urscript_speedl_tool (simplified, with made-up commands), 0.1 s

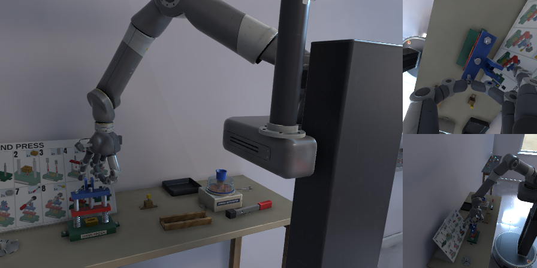R -306 390 1006, 0 100 0, -76 0 65, 6, tips 0 -17 158, 30 100 174, 0 12 160, -30 105 172. Base. Camera 558, 1 20 98, 100 -5 0

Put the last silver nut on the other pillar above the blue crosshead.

speedl(in_tool([-0.004, -0.001, 0.031, 0.00, 0.00, 0.00]), a=5)
rq_move(255)
set_thumb([0.000, 0.000, 0.000])
set_index([0.000, -0.014, 0.007])
set_middle([0.000, 0.000, 0.000])
set_ring([0.000, -0.010, 0.007])
set_base([0.000, 0.000, 0.00])
